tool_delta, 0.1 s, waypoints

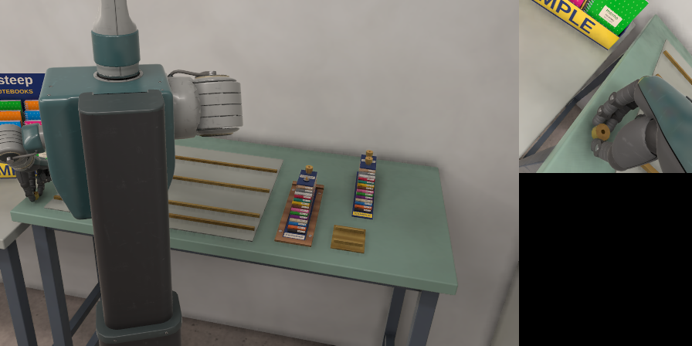R -558 756 1227, 1 100 0, 4 0 100, 13, tips 14 32 124, 25 59 126, 6 60 125, -10 40 61, -21 39 56. Base. Camera 768, 2 48 88, 100 -4 0

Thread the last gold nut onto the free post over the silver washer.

R498500500500500501487t501510497i498493498m500496498r500500497l501500498 B500499500
